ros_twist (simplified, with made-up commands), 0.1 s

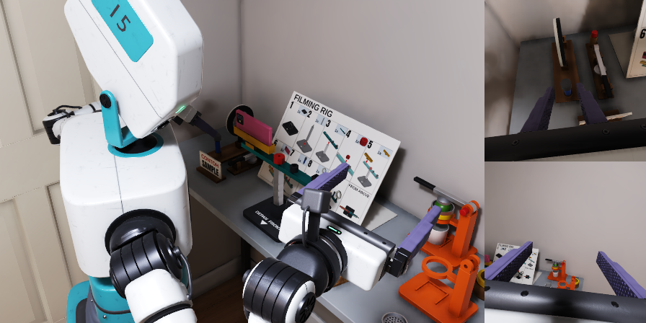R 381 -348 542, 80 59 -7, 58 -81 -11, 128. L 340 676 122, 62 26 -74, 38 -92 0, 45. Base. Camera 32 -885 976, 22 82 -53, 96 -27 -2

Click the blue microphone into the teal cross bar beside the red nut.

right_twist: {linear: {x: 0.000, y: 0.000, z: 0.000}, angular: {x: 0.00, y: 0.00, z: 0.00}}
right_gripper: {position: 0.128}
left_twist: {linear: {x: 0.022, y: 0.009, z: -0.028}, angular: {x: 0.00, y: 0.00, z: 0.00}}
left_gripper: {position: 0.045}
cmd_vel: {linear: {x: 0.000, y: 0.000}, angular: {z: 0.00}}
